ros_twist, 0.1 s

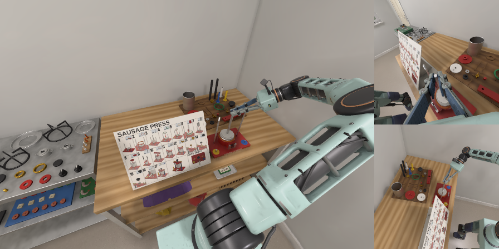R 433 -322 250, 41 70 -59, 86 -51 0, 11. Base. Camera -4 106 709, 67 -25 -70, -36 -93 0

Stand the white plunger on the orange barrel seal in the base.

twist: {linear: {x: 0.000, y: 0.000, z: 0.000}, angular: {x: 0.00, y: 0.00, z: 0.00}}
gripper: {position: 0.021}
cmd_vel: {linear: {x: 0.000, y: 0.000}, angular: {z: 0.00}}
